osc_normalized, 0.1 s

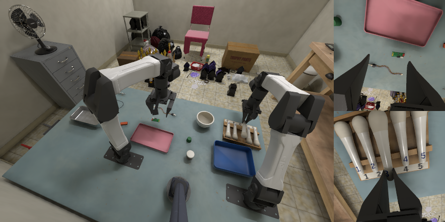R 424 -276 63, -15 0 -99, 7 100 -1, 14. L 269 175 154, -2 0 -100, -2 100 1, 75. Camera -87 23 641, 61 19 -77, 30 -95 0

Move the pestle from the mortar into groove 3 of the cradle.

[-0.003, 0.000, 0.001, 0.007, 0.003, 0.014, 0.89, 0.000, 0.000, 0.000, 0.000, 0.000, 0.000, -1.00]
